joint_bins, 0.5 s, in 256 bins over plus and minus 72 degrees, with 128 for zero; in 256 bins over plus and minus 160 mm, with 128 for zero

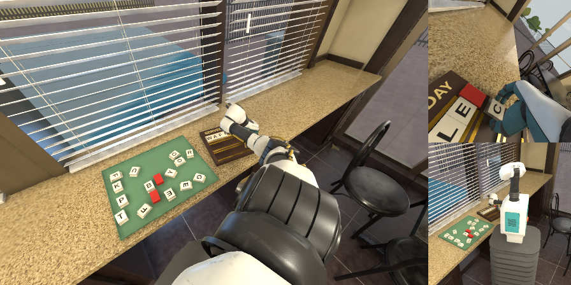R joints 4 54 63 19 -86 105, 255 -738 34, -1 -1 -100, -54 -84 2, 41, tips 15 19 125, 24 75 125, 6 75 125, -10 41 60, -22 40 55. Torso joints 442. Base. Head -56 46. Camera 36 -74 676, 39 -57 -72, -83 -56 0

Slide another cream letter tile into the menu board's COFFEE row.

129 125 136 125 121 131 109 128 128 128 128 128 128 128 128 128 128 129 130 128 129 129 128 128 128 128 128 128
